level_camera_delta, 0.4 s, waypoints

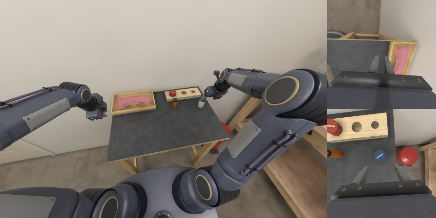R 292 499 507, -7 94 33, 98 0 19, 76. L -313 458 353, -6 94 34, -18 -34 92, 16. Base. Head -10 50. Camera 618, 0 77 64, 100 0 0

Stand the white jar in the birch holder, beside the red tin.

R489576542501500500490 L500500500 B500500500 E501500
